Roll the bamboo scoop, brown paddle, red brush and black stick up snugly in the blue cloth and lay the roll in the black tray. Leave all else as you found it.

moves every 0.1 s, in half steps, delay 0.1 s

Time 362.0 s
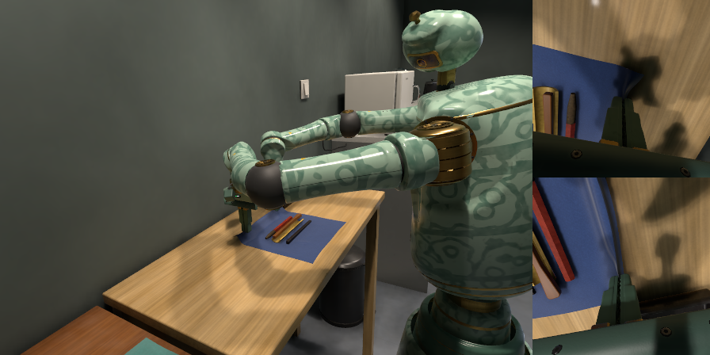C517 R503605507499600500416500554002e570541536 L480602470500600501416500554002e499546400

R541448474 L549450468
R547458472 L557466464
R553472468 L562486459
R557486464 L562502459
R556504462 L558524461
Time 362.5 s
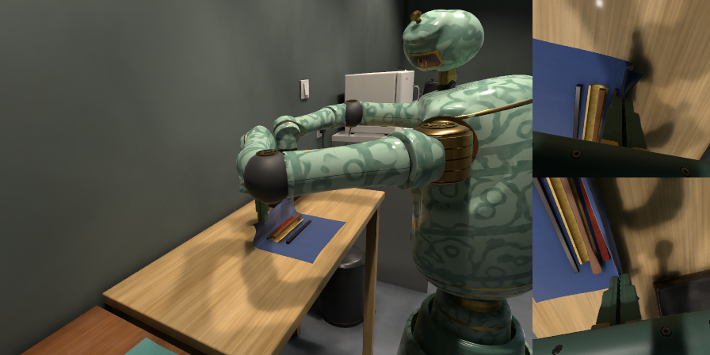C517 R516595500499600500416499554002e574534543 L494595461499600501416499554002e499541388

R555518464 L551538468
R547532470 L535542476
R537538476 L519538487
R525540485 L510524494
R516536491
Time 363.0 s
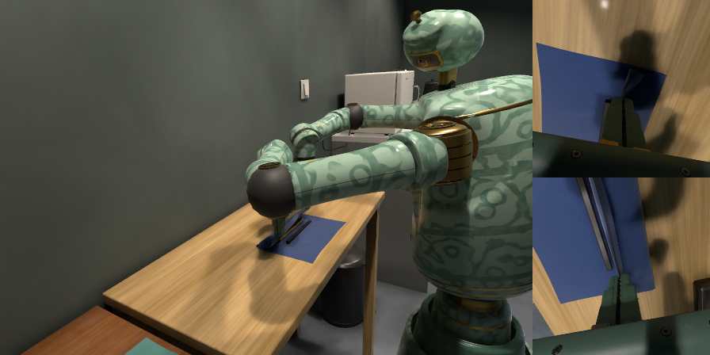C517 R527603493500600500416500554002e575539546 L502605456500600500416500554002e500546383

R508522496
hold
hold
hold
R510498494500500500520 L510500496500500500521
R519500487500500500521e502510502 L520500489
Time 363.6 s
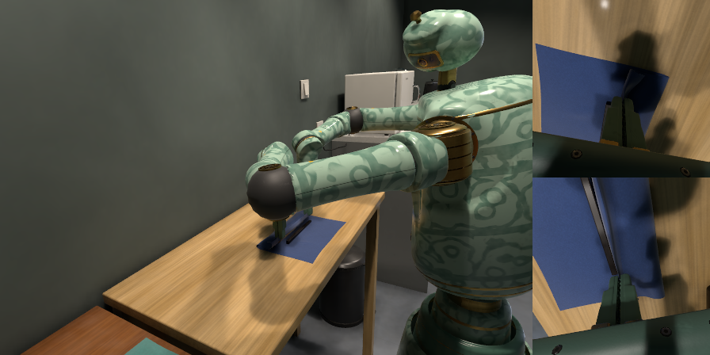C517 R528606492500600500416500554002e576541546 L503605456500600500416500554002e501546383

R529504483 L529504481
R535508476 L537508474
R543508472 L547508470
R549506468 L553504466
R549506468 L555502466
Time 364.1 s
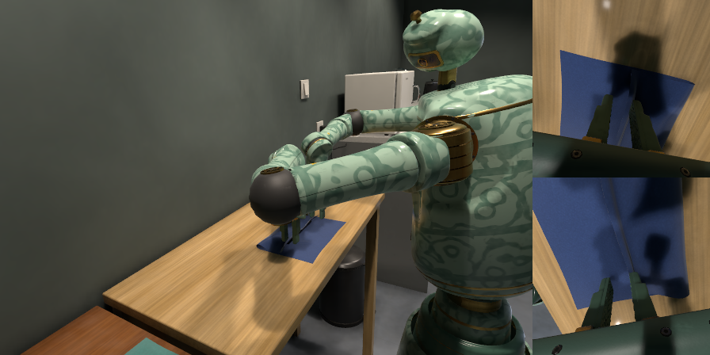C517 R536608486500600500416500554023e576544546 L512606450500600500416500554023e502546377

R545506472 L551504468
R535510478 L537510476
R525512483 L525514485
L514510491
R504502498
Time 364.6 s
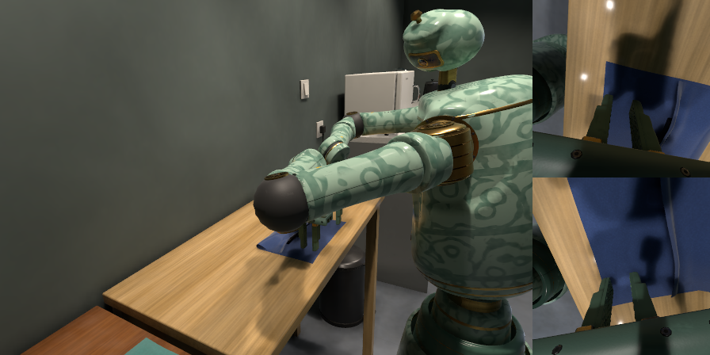C517 R546610480500600500416500554023e576546546 L522609444500600500416500554023e504548374

R502500500
hold
L502500500
R502504498 L504504498
R506510496 L508508496
R506512498 L506510496
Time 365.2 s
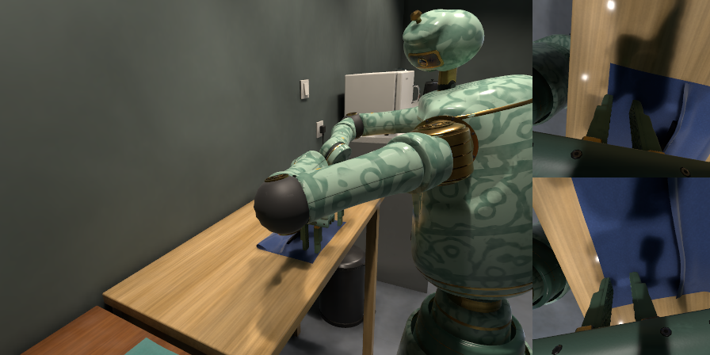C517 R546611480500600500416500554023e576547546 L522610443500600500416500554023e504548373

R502508500 L502508498
R500504500 L502506500
R500504500500500500490 L502504500500500500477
R500504500500500500490
R500504500500500500491
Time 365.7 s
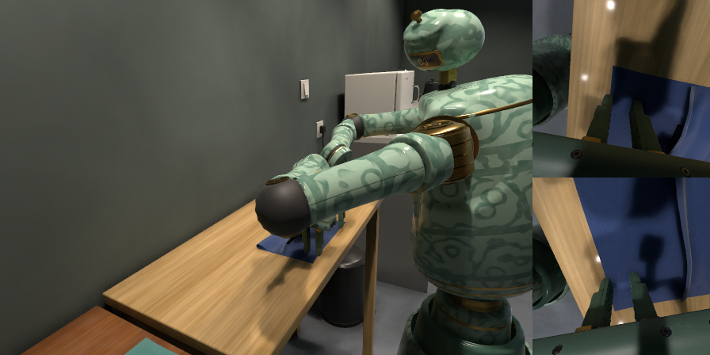C517 R547612480500600500416500554013e576547545 L523611443500600500416500554002e504549373

R500504500500500500494
hold
R500502500500500500495
hold
hold
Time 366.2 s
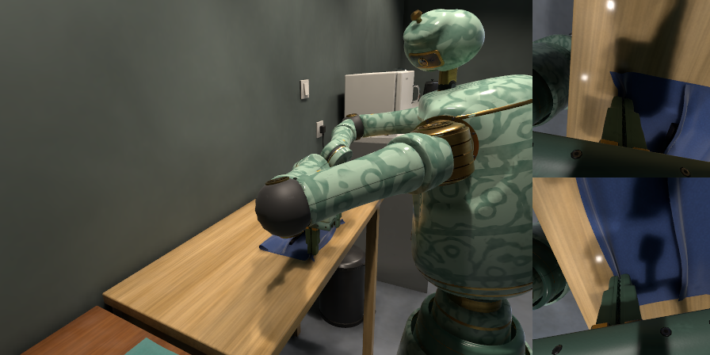C517 R547612480500600500416500554002e576547545 L523611443500600500416500554002e504549373

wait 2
R498476504 L496474502
R492450506 L492446504
R484434511 L482430511
R477434515 L475432517
R467438523 L463438524
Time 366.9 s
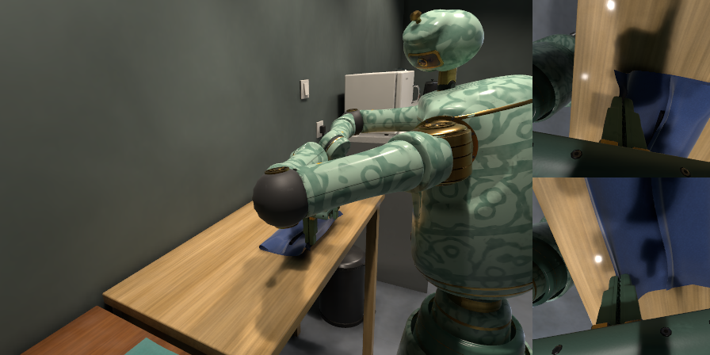C517 R544602481500600500416500554002e576539547 L520600444500600501416500554002e503542374

R459446528 L455446530
R451458532 L449458534
R445470536 L442470539
R442486541 L438486541
R440500541 L436500541
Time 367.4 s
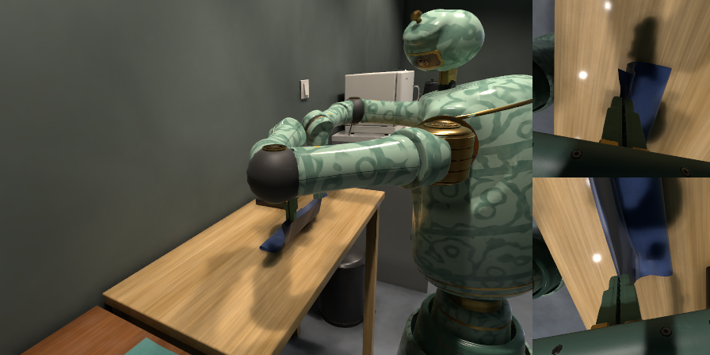C517 R532591489500600499416501554002e576532546 L507589453501600500416501554002e500537382

R442516539 L438518541
R445530534 L443532536
R455546530 L453548530
R465554524 L461558526
R479554515 L477558517
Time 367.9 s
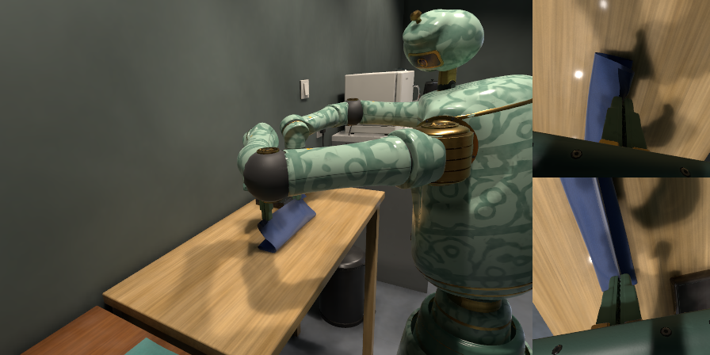C517 R517598499501600499416501554002e574536543 L492596462501600500416501554002e499543391

R490548508e498538496 L488552507
R500544500 L500546500
R506538496 L508538496
R506524496 L508524496
hold
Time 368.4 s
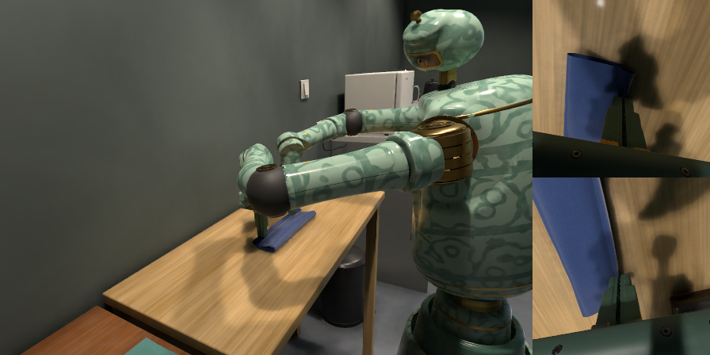C517 R516610500500600500416500554002e574544542 L490609464500600500416500554002e500549392

hold
hold
hold
R492498506500500500521 L492500504500500500521
R483500513 L480500511
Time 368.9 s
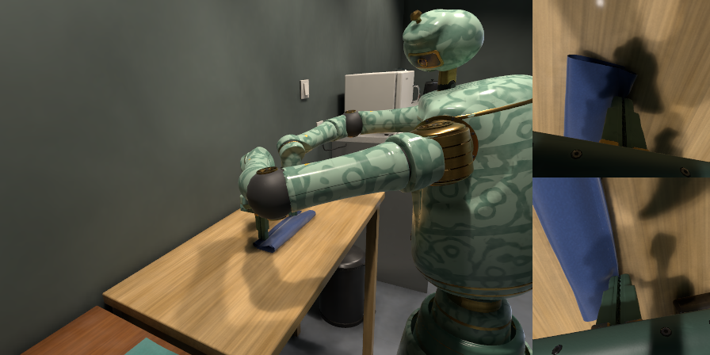C517 R515610500500600500416500554005e573544542 L490609464500600500416500554017e500550392

R471502519 L471500519
R469498521 L467496521
R483468517 L476468509
R506442510500500500534 L495440488500500502535
R544444494 L526444459
